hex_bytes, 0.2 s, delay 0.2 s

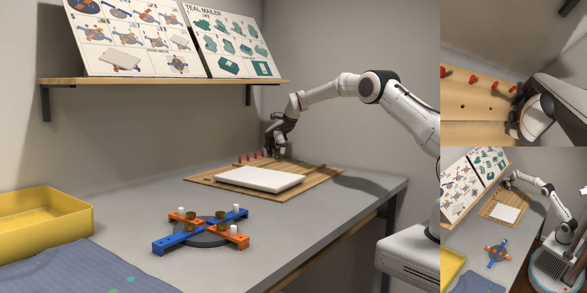R 247 337 1594, 1 100 0, -42 1 91, 3, tips 24 48 155, 25 83 157, 9 61 105, -14 56 93, -30 55 84. Base. Camera 358, 0 18 98, 100 0 0

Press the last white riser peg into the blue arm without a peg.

800800800800800800FFF80F8517D18117A97C28018017D78018067EC8078057EB800800800
